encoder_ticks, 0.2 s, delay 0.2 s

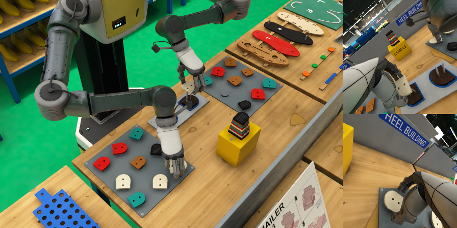R joints 58 59 -62 106 41 -88 93, 705 -324 835, 0 0 -100, 83 -56 0, 65, tips 12 11 134, 25 92 135, 7 93 135, -11 43 71. L joints 81 28 -74 124 49 -104 108, 541 -65 904, 0 1 -100, -100 -1 0, 50, tips 13 -17 134, 26 -82 135, 7 -83 135, -11 -47 60. Torso joints 603. Base. Camera 1171 -839 1837, -46 49 -74, 73 68 0
2704,2723,1346,3258,2513,1045,3103,65,12,11,134,25,92,135,7,93,135,-11,43,71,2972,2365,1202,3463,2605,865,3273,50,13,-17,134,26,-82,135,7,-83,135,-11,-47,60,603,0,0,2048

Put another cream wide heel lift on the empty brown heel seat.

2695,2716,1339,3250,2500,1056,3108,54,13,15,134,25,85,135,7,85,135,-11,44,72,3000,2375,1157,3463,2613,906,3304,35,14,-38,130,24,-72,134,7,-73,133,-11,-46,60,603,0,0,2048
